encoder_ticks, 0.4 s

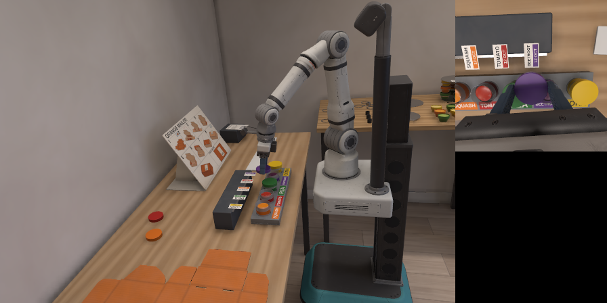R joints -42 0 129 -7 44 42, 354 235 108, 15 1 -99, 8 -100 0, 59. Torso joints 413. Base. Camera 47 1439 730, 32 -86 -39, -95 -29 -13
1574,2049,3516,1967,2551,2528,59,413,0,0,2048

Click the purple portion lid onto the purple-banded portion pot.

1596,2006,3611,1956,2507,2548,55,413,0,0,2048
